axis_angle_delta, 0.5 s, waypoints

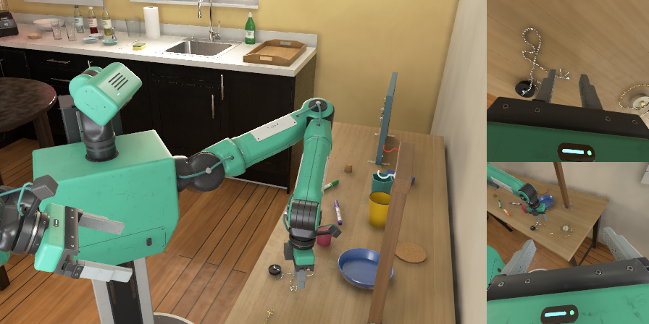R 489 -30 429, 7 87 -49, 100 -9 -2, 110. L 317 435 44, 0 0 -100, 94 -35 0, 38. Camera 1079 -72 884, -81 36 -47, 41 91 0

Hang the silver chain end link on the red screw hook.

right position: 0.0 0.0 -1.0
left position: 0.0 0.0 -1.0
